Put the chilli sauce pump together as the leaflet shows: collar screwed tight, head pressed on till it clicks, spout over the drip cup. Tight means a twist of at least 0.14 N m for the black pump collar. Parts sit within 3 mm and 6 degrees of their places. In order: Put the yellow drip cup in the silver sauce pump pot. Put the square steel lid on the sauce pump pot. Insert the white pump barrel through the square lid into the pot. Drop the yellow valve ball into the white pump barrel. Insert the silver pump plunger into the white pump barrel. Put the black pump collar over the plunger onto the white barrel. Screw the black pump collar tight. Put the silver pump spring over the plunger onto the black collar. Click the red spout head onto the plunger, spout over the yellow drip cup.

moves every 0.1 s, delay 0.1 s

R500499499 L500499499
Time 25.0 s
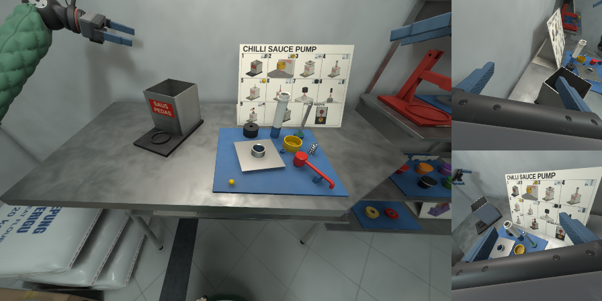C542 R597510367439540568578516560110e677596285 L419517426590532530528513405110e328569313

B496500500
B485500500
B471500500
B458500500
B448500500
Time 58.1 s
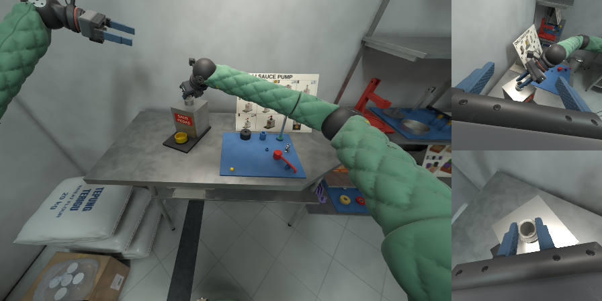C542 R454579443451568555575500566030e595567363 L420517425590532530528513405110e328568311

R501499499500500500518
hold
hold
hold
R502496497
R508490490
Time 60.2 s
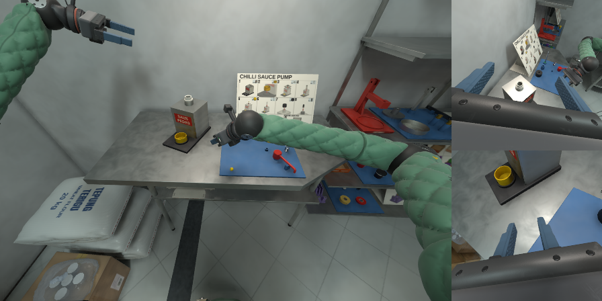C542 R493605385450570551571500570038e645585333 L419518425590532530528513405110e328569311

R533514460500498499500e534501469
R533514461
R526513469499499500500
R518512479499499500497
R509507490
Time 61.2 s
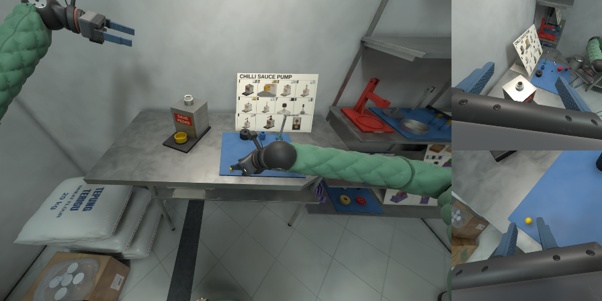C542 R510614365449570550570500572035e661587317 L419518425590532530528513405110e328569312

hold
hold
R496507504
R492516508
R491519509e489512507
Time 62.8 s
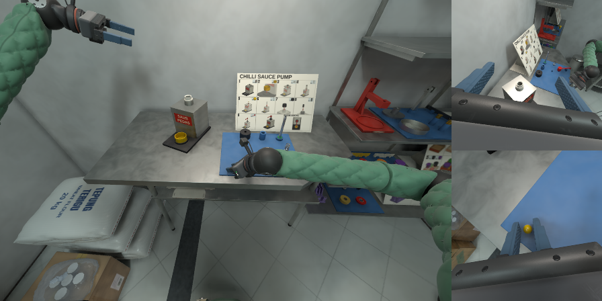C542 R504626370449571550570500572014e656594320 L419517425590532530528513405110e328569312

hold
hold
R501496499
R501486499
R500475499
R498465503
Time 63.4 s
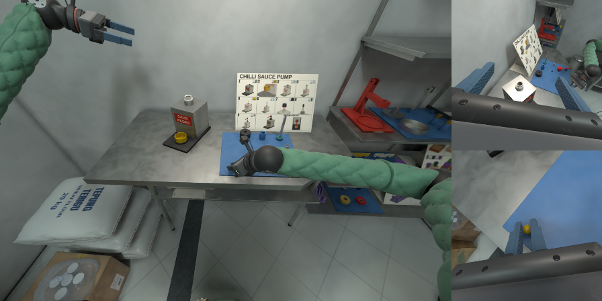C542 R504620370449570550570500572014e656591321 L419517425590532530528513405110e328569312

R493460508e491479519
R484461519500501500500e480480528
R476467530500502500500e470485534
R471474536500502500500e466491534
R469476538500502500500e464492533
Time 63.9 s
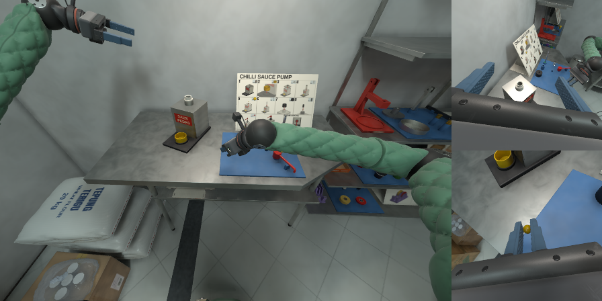C542 R494602383450571550571500570014e644582336 L419517425590532530528513405110e328569312

R471476538501503500500e462490531
R472475538501503501500e463489528
R472473539501503501500
R473473539
R474472539500502500500
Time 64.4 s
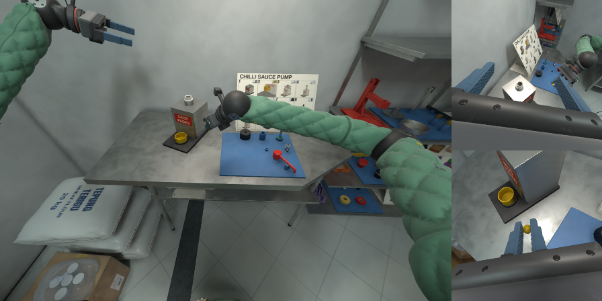C542 R478590404452571553574500567014e625575350 L419518425590532530528513405110e328569311

R476471538500503500500
R476468538e463480521
R477469537501502500500
R479469537501502500500
R480470537501502501500
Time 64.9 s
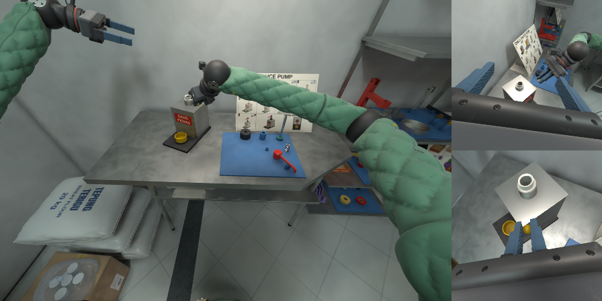C542 R465574425455571554577500564014e607564360 L420517425590532530528513405110e328568311

R484482529501502501500
R489493521
R496500509500501500500
R500499502
hold
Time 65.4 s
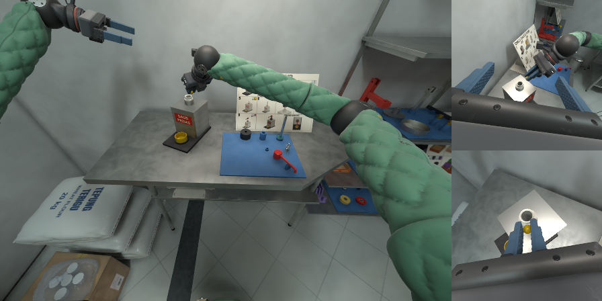C542 R460570435456571555578500563014e600561363 L420517425590532530528513405110e329568311

R501498498
hold
hold
R496500505
R491501511
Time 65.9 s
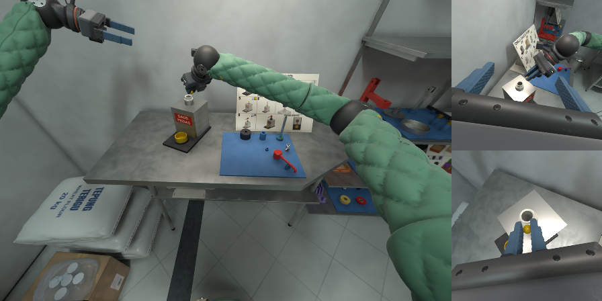C542 R459570436456571555578500563014e598562363 L420517425590532530528513405110e328568311

R489502514
R489502514
R492504509
R497506504
R501507500
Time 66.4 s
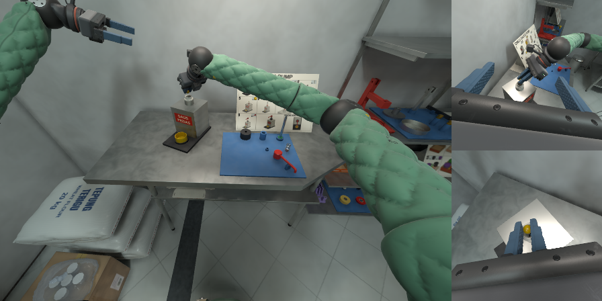C542 R454573442456571555578500563014e592562365 L420517425590532530528513405110e329568311

R501507499501500500518
R501504499
R501500499500500500500
hold
hold
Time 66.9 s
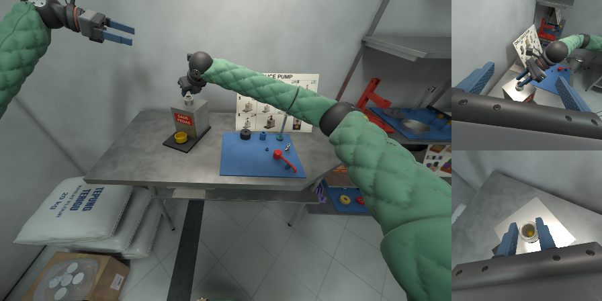C542 R454576443456571555578500563032e592564364 L420517425590532530528513405110e329568311

hold
hold
hold
hold
hold
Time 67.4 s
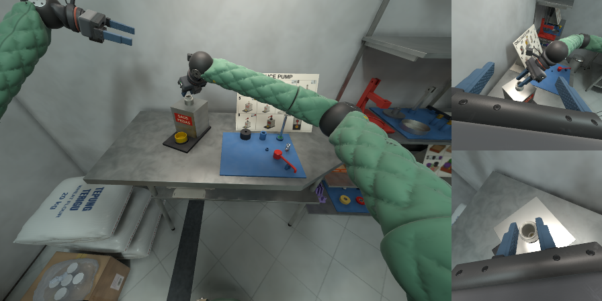C542 R454576443456571555578499563032e592564364 L420517425590532530528513405110e328568311

hold
R509489491
R520482484500501501500
R536487482500503501500
R547498484500505500500e535502489
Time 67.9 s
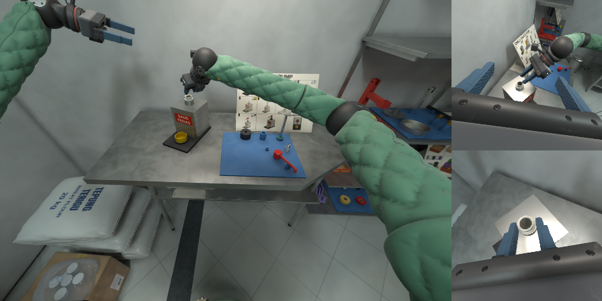C542 R462572438457570556579500561032e601563362 L420517425590532530528513405110e329568311

R554508489500507500500
R555513493500508500503
R554516494500507500500
R554515493501507500500
R556515491501508500500e540511477
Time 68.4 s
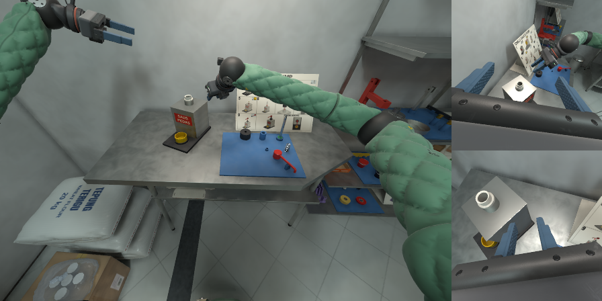C542 R490579434464570562587499550035e624568352 L420517425590532530528513405110e328568311

R556512491500508500500e539508476
R557511491500508500500e537508475
R555511490500508500500e535509474
R555510490500508500503e534506473
R555508489500507500500
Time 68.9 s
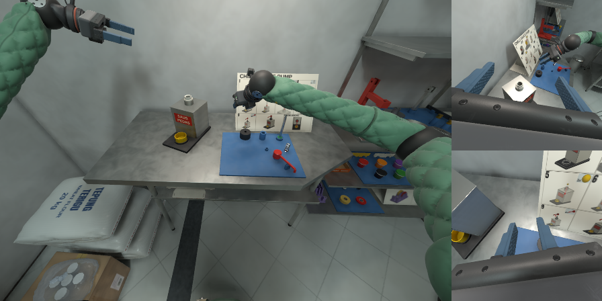C542 R520586429474569568593500536036e646571337 L419517425590532530528513405110e328569311

R556507488500507500500
R556506488501508500500
R558505487501508500500e532500466
R557502486500508500500e532496465
R556501485500508500500e530497464
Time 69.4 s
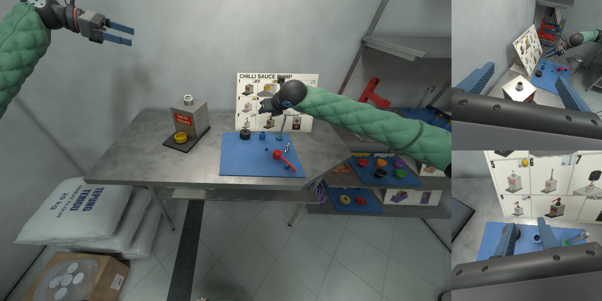C542 R551589423484568571597500523038e665570317 L419517425590532530528513405110e328569311

R551501486500507500500e525497467
R543502489500506500500
R532502492500505500500
R518502495
hold
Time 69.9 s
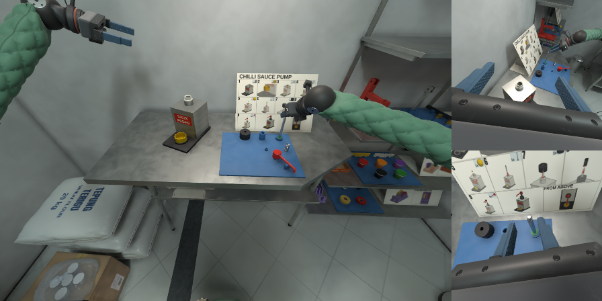C542 R570590418491568573599500513038e675569303 L419517425590532530528513405110e327569312

hold
hold
R500507505
R499515511
R498519513
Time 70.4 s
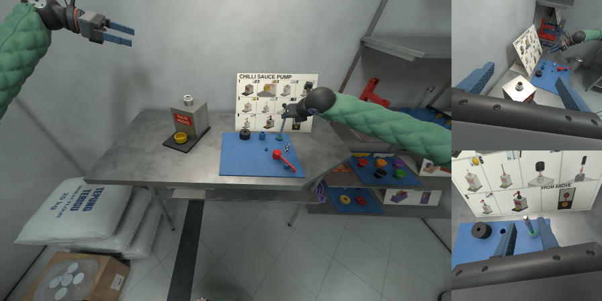C542 R570594421491568572599500513038e675571304 L419517425590532530528513405110e327569312

R498517511501500500500
R500515509
R500511506
R500506503
Re497500505
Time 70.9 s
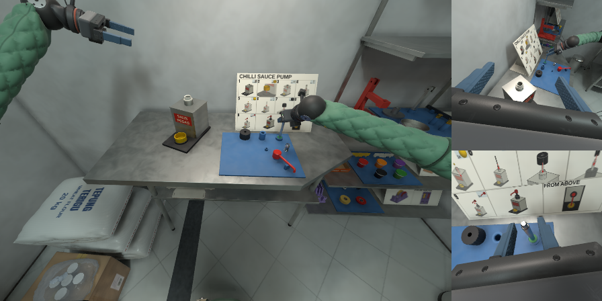C542 R569602426491568573599500513038e672575306 L419517425590532530528513405110e327569311

hold
hold
R501499499500500500462
hold
hold
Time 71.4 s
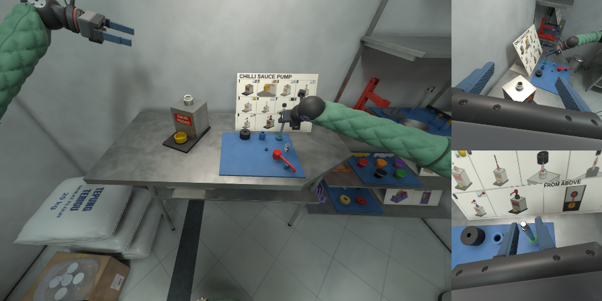C542 R569602426491568573599499513011e673574306 L419517425590532530528513405110e327569311

hold
R501496498
R501486498
R500474499
R499466499
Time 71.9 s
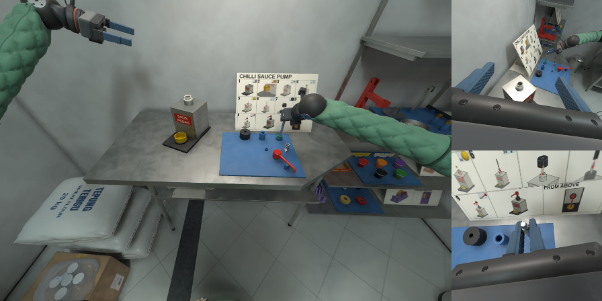C542 R569596425491568573599500513011e673572307 L419517425590532530528513405110e327569311

R495462500
R482461502500497500500e488487521
R467464504500495500500
R455472506500493500500
R448481506500492500500
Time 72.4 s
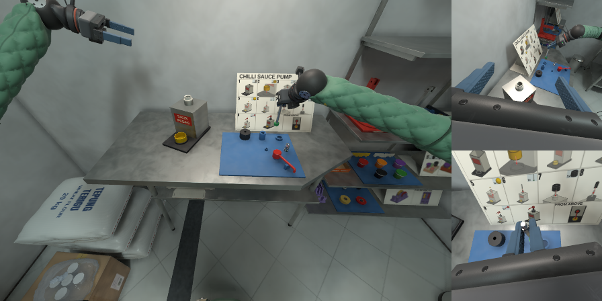C542 R556578428486568572598499520011e666566318 L419517425590532530528513405110e327569312

R445484506500491501500e468499537
R446485506501491501500e466497536
R446484505501492500500e465498535
R446483503500492500500e462497535
R446482503500491500500e462495533
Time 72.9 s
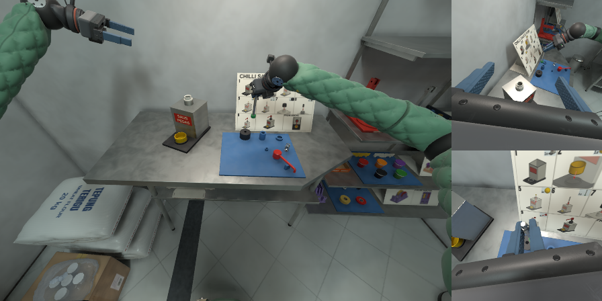C542 R525571431474568569594500535011e648564336 L419517425590532530528513405110e328569311

R448482504501491501500
R447480504500492501500
R448480503500492500500
R448478501501492500500
R448478501501492500500e457488525
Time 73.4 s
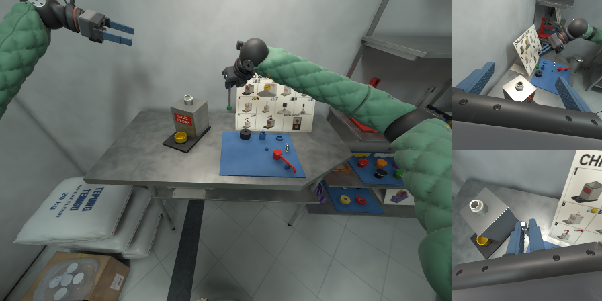C542 R496561433464568564587500549011e628559351 L419517425590532530528513405110e328568311

R449477502500492500500
R448475501500491501500
R450477500500492501500
R453478500501493500500
R460483500501494500500
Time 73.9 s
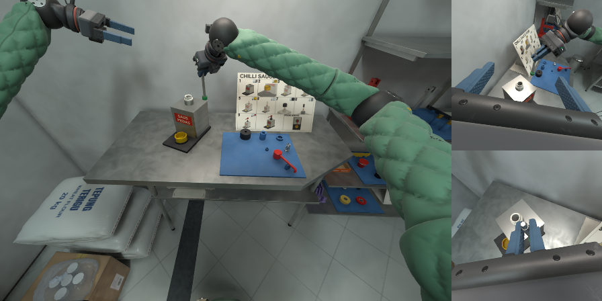C542 R468549434455568558579499562011e606551361 L420517425590532530528513405110e328568311

R472490499500495501500
R485494499500497501500
hold
hold
hold
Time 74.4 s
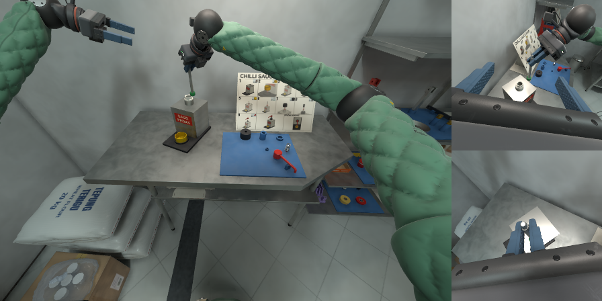C542 R460547435452568556576500565011e600550363 L420517425590532530528513405110e328568311

R494499507
R487500515
R484501517
R486502516
R492505510
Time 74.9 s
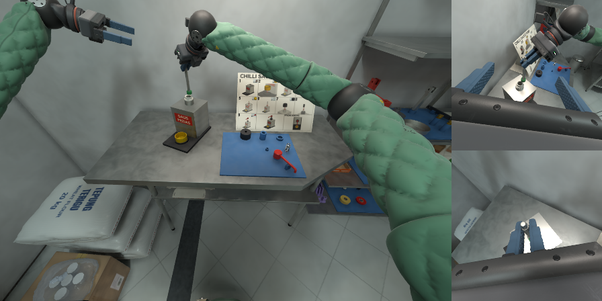C542 R454548442452568555576500565011e592550365 L420517425590532530528513405110e329568311

R498508503
R501509499
R502510498
R501515498
R500520499
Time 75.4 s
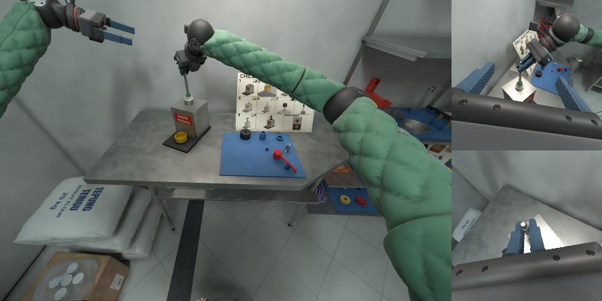C542 R453555443452568556576500565011e592554365 L420517425590532530528513405110e328568311

R500525499e497513500
R502527499e499516499
R502526498
R502524498
R501518499
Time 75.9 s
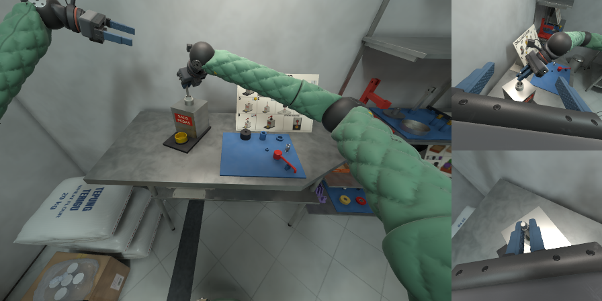C542 R453570443452568556576500565011e593562364 L420518425590532530528513405110e328568311

R501512499
R501506498
hold
R501499499
hold
R501499499500500500517
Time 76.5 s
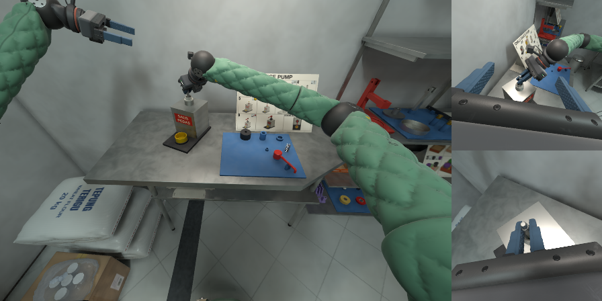C542 R453574443452568556576500565011e594564364 L420518425590532530528513405110e328568311

hold
hold
hold
R502496497
R509489491500499499500
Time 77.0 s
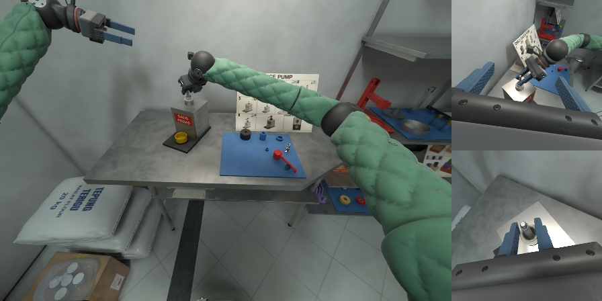C542 R453574443452568556576500565028e594564364 L420518425590532530528513405110e328568311

R519484484498499498508
R533495482494496495500
R543512483491493492508
R549525487489492489500
R548531489488492488508
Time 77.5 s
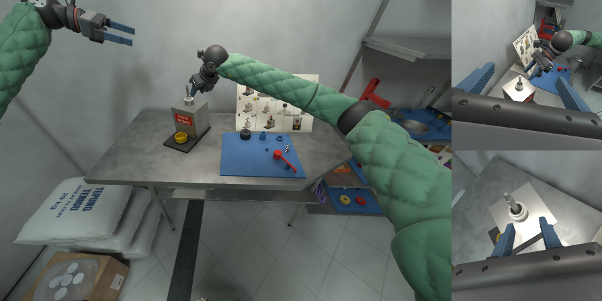C542 R471576435456579544570499572044e607561360 L420517425590532530528513405110e328568311

R548534490488491487500
R548534490488491487508
R548533490489491487500
R549532490489491486508
R551533491490491485500
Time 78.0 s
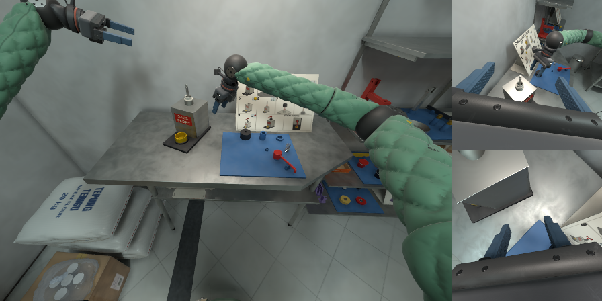C542 R497595431472594520557499582068e619562355 L420518425590532530528513405110e328568311

R549531492491492486508
R549531492491492486500
R547530492491492485504
R540525494493493487500
R529516496496495491500
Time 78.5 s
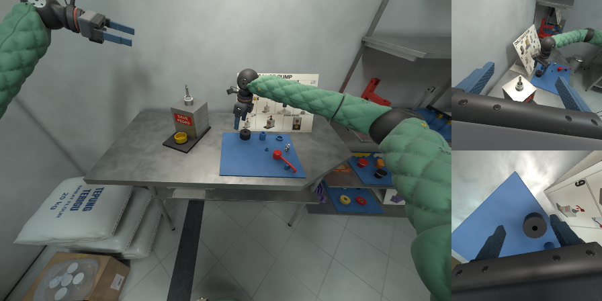C542 R521612427496600502544500590080e626563351 L419518425590532530528513405110e328569311

R516508497498497495500
hold
hold
hold
R501507499
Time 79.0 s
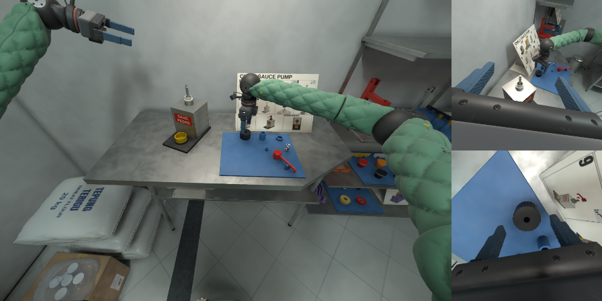C542 R525614427500600500541500591080e627562351 L419518425590532530528513405110e328569311

R501515499
R501519498
R501516499
R501514499
R501511499e495505502
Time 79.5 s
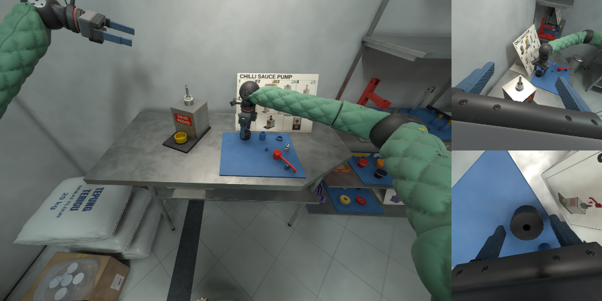C542 R525623427500600500541500591080e627567350 L419518425590532530528513405110e328568311

R501506498
R501501499
R501499499
hold
R501498499500500500460
R501498499500500500460
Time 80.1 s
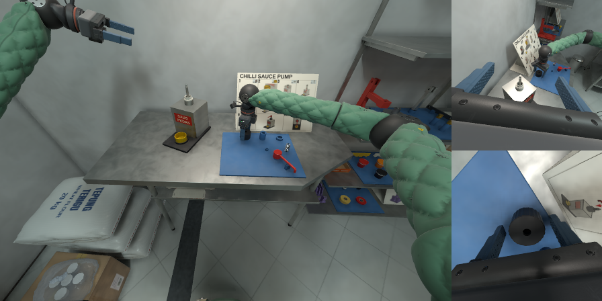C542 R525625427500600500541500591080e627566350 L419517425590532530528513405110e328568311

R501499499500500500460
R501499499500500500460
R501499499500500500460
R501498499500500500490
R501497499500500500490
R500487499500500500490
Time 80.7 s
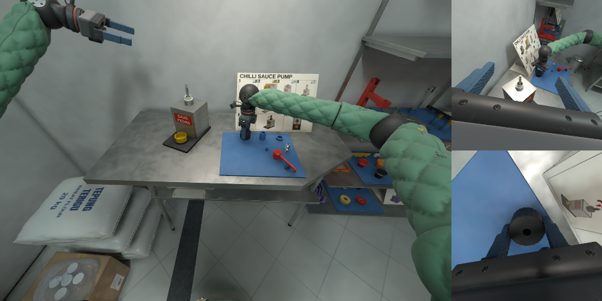C542 R525625427500600500541500591055e627566350 L419517425590532530528513405110e328568311

R500474499
R499463499
R496456501500498501500
R488454505500493500500
R479452510500489500500
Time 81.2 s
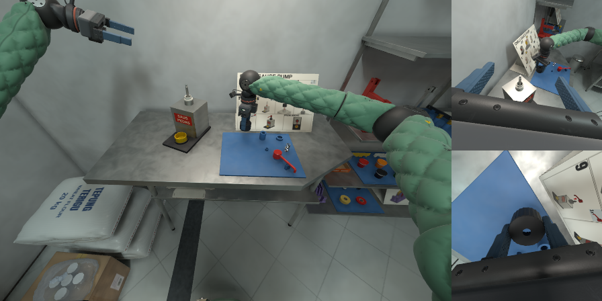C542 R522605428500600500537500593055e625558353 L419517425590532530528513405110e328568311

R471460514500486500500
R467465516500484500500
R464467516501482500500
R464467515501482500500
R463467513500482500500
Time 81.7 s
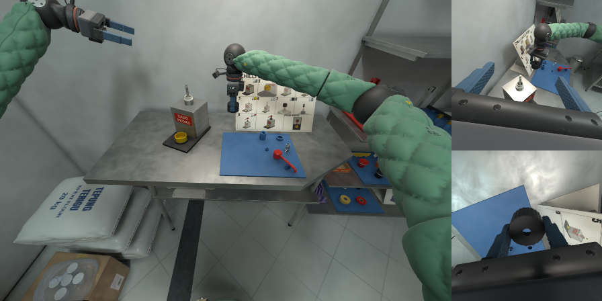C542 R504587436500600500507500600055e606547361 L420517425590532530528513405110e328568311

R462466513500482501500
R462467512501482500500
R462466510501482500500
R462465509501482500500
R462464508500482501500
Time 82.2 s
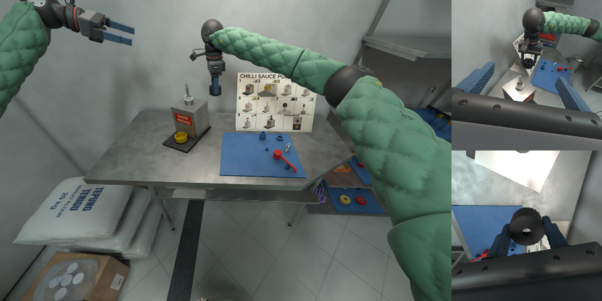C542 R483569443500600500473500596055e583536366 L420517425590532530528513405110e328568311

R461464507500482501500
R462467506501482500500
R469478504501485500500
R479491502501490500500
R491497501
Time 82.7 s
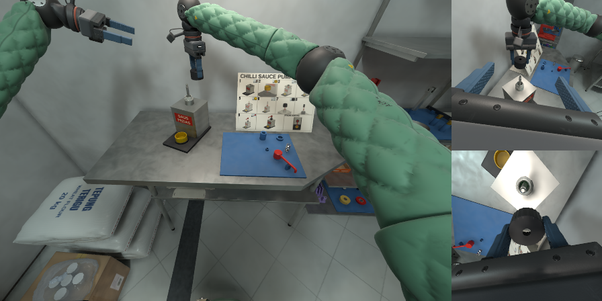C542 R465556447500600500447500585055e562528367 L420517425590532530528513405110e329568311

hold
hold
hold
R500498498500499500500
hold
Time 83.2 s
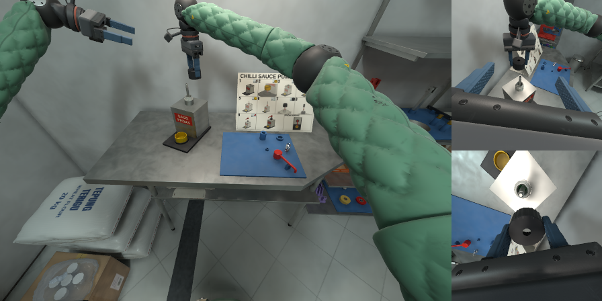C542 R464556447500600500446500584055e561527367 L420517424590532530528513405110e329568311

R496499495500500500500
R489499490
R484499487
R481500485
R484505488
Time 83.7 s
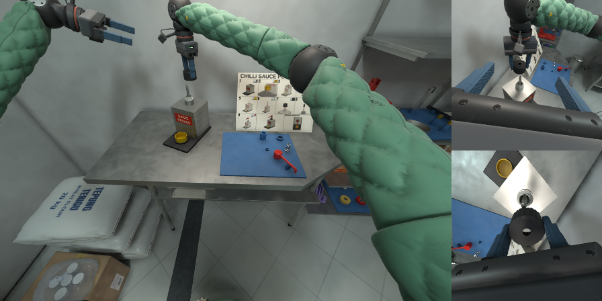C542 R458557443500600500446500584055e558527367 L420517424590532530528513405110e329568311

R491514492
R497520496 L502498499
R501521498
R501518498
R501513498
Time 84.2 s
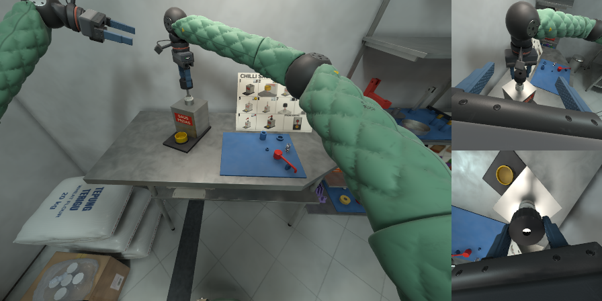C542 R455567441500600500446500584055e558533368 L420517425590532530528513405110e329568311

R501509498
R501508498
R501509498
R501510499
R502511499
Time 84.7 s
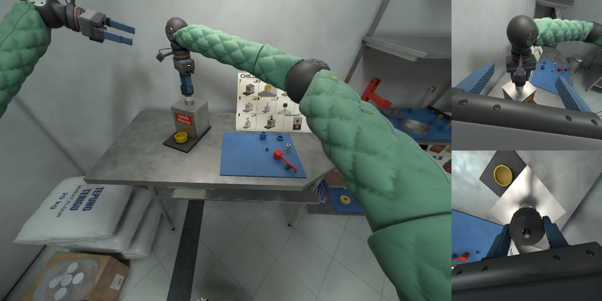C542 R455571441500600500445500584055e558535368 L420517425590532530528513405110e329568311

R501520499
R501526500499503500500
R501515501500507500500
R501504499500512501500
R502502496501516501500
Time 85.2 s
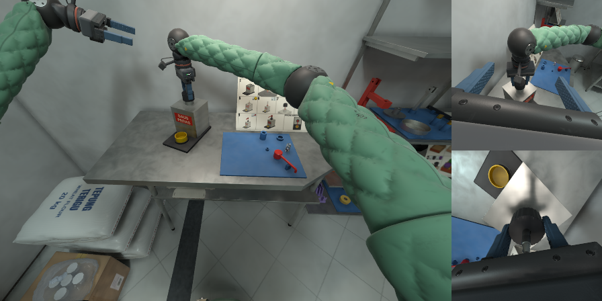C542 R455580441500600500454500589055e559540368 L420518425590532530528513405110e329568311

R502501496501526500500
R501501498500541500500
R500501498500552500500
R500501498500556500500
R501501498500556500500
